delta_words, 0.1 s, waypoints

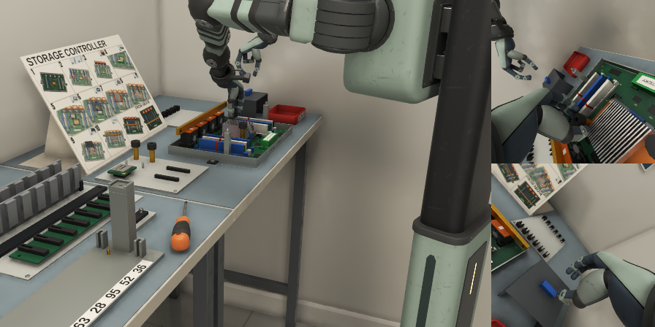R 18 342 1707, 0 100 1, -94 -1 35, 28, tips 13 19 104, 20 60 106, 5 59 105, -8 34 55. L -21 412 1487, 0 100 1, -36 1 -93, 30, tips 13 -18 105, 17 -61 106, 3 -61 105, -11 -61 102. Base. Camera 481, 1 36 93, 100 -2 0

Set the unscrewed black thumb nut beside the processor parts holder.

R left 1 down 2 away 2 tipaway 0 open 1t500500500i500500500m501501501r500500500 L left 3 down 1 away 1 tipaway 0 close 1t500500500i500500500m499499500r500500500 B500500500
